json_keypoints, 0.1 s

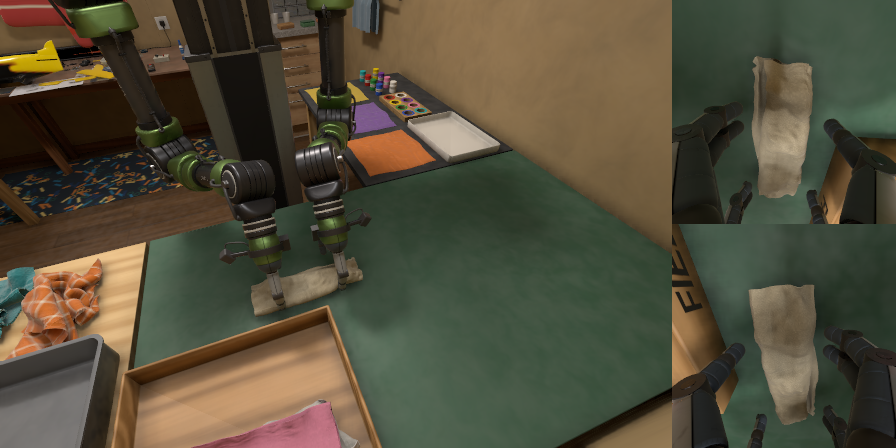R 452 -43 53, 0 0 -100, -100 1 0, 87, tips 0 -53 146, 12 51 147, -12 51 146. L 449 90 53, 0 0 -100, 100 -1 0, 89, tips 0 54 146, 12 -52 147, -12 -53 147. Base. Camera 861 -24 600, -69 20 -70, 32 95 -4
{"right": {"points": [452.2, -43.5, 172.8, 505.5, -44.1, 52.7, 398.3, -42.5, 53.0], "thumb": [0.0, -52.9, 145.5], "index": [11.5, 51.4, 146.6], "middle": [-11.5, 51.4, 146.5]}, "left": {"points": [449.2, 90.4, 173.3, 503.5, 89.5, 53.1, 394.1, 91.1, 53.5], "thumb": [0.0, 54.0, 145.9], "index": [11.5, -52.4, 146.5], "middle": [-11.5, -52.6, 146.8]}, "base": [0.0, 0.0, 0.000]}

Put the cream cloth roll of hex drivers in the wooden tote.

{"right": {"points": [452.0, -43.4, 160.8, 505.4, -44.1, 40.7, 398.0, -42.5, 41.0], "thumb": [0.0, -52.8, 145.4], "index": [11.5, 51.8, 146.6], "middle": [-11.5, 51.8, 146.4]}, "left": {"points": [448.5, 90.4, 161.3, 503.2, 89.6, 41.1, 393.2, 91.2, 41.4], "thumb": [0.0, 54.3, 145.8], "index": [11.5, -52.7, 146.5], "middle": [-11.5, -53.0, 146.7]}, "base": [0.2, 0.0, 0.000]}
